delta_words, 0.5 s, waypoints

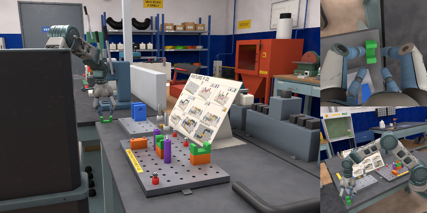R -299 331 1406, 5 98 22, 56 -21 80, 58, tips 0 -38 158, 38 0 157, 0 38 157, -38 0 157. Base. Camera 401, 0 22 98, 100 1 0

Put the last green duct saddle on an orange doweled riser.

R down 45 away 1 tipaway 0 open 1t500500500i501500500m500500500r499500500 B500500500
